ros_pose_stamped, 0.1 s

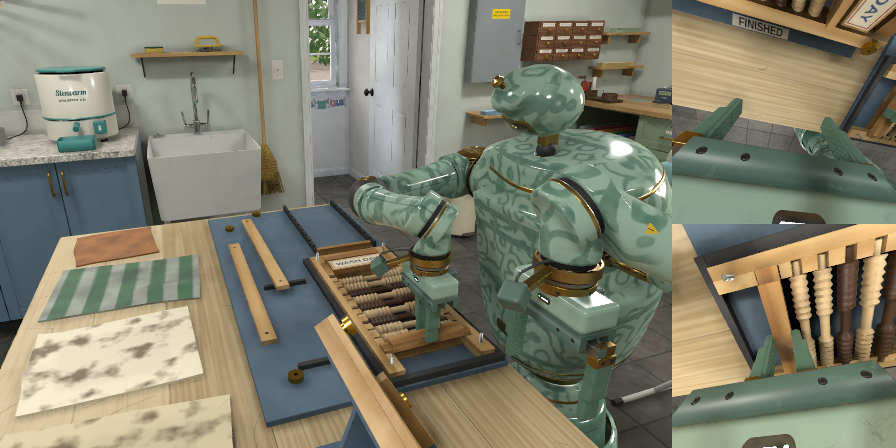R 420 106 932, -2 0 -100, 0 -100 0, 23. L 415 378 1040, 0 -1 -100, 0 -100 1, 110. Base. Camera 803 748 1420, -30 -88 -37, -94 33 -1
right_pose: {position: {x: 0.4196, y: 0.1063, z: 0.9318}, orientation: {x: 1.000, y: 0.000, z: -0.010, w: 0.001}}
right_gripper: {position: 0.0228}
left_pose: {position: {x: 0.4147, y: 0.3782, z: 1.0398}, orientation: {x: 1.000, y: -0.001, z: -0.002, w: 0.003}}
left_gripper: {position: 0.1100}
base: {forward: 0.0000, left: 0.0000, turn_left: 0.000}

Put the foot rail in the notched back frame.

right_pose: {position: {x: 0.4184, y: 0.1065, z: 0.9273}, orientation: {x: 1.000, y: 0.000, z: 0.002, w: 0.001}}
right_gripper: {position: 0.0130}
base: {forward: 0.0000, left: -0.0001, turn_left: 0.000}
